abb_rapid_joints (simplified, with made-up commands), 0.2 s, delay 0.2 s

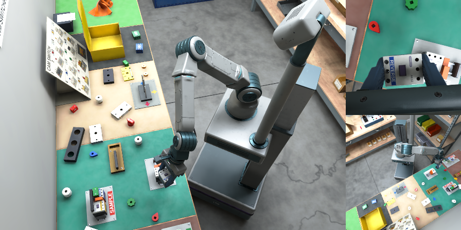R joints -26 46 71 109 106 -53 71, 224 535 154, 21 34 -92, 85 -52 0, 52. Torso joints 534. Base. Camera -8 943 1263, 25 -52 -82, -90 -44 0
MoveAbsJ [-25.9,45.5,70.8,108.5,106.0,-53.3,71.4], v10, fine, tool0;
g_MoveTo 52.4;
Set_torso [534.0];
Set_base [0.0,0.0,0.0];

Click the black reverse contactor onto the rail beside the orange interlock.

MoveAbsJ [-7.9,53.5,83.6,112.3,110.6,-50.9,30.1], v400, fine, tool0;
g_MoveTo 42.3;
